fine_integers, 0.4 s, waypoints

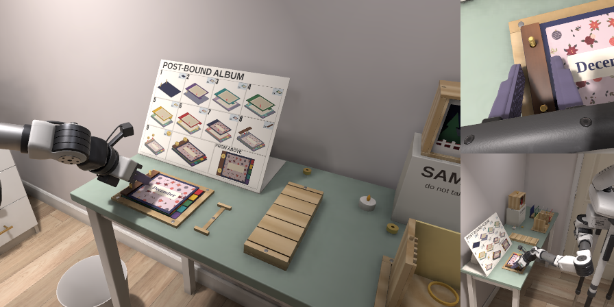R 676 107 32, 67 -12 -73, -18 -98 1, 30. Base. Camera 131 -333 468, 83 29 -48, 34 -94 1
67568,10675,3216,28500,-2478,11152,2977,0,0,0

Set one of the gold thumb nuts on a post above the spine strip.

67079,6589,6069,28532,-2357,11169,3577,11,26,0
